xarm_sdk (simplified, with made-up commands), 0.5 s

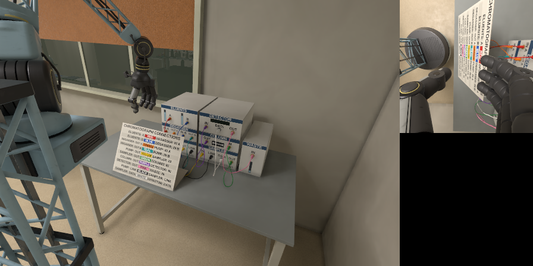R 547 -66 438, 4 14 -99, 97 -25 0, 53, tips 0 -41 176, 30 34 178, 0 34 178, -30 35 178. Base. Camera -340 -492 774, 88 13 -45, 16 -99 4
arm.set_servo_cartesian([547.3, -65.6, 438.2, 180.0, -8.3, 75.3])
arm.set_gripper_position(294)
arm.move_thumb(0.0, -41.4, 175.9)
arm.move_index(30.3, 34.5, 178.2)
arm.move_middle(0.0, 34.5, 178.2)
arm.move_ring(-30.3, 34.8, 177.9)
base.move(0.0, 0.0, 0.0)

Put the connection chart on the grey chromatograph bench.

arm.set_servo_cartesian([545.5, -64.7, 441.1, 180.2, -8.0, 75.3])
arm.set_gripper_position(270)
arm.move_thumb(0.0, -37.7, 175.9)
arm.move_index(30.3, 34.6, 178.1)
arm.move_middle(0.0, 34.8, 177.7)
arm.move_ring(-30.3, 35.0, 177.8)
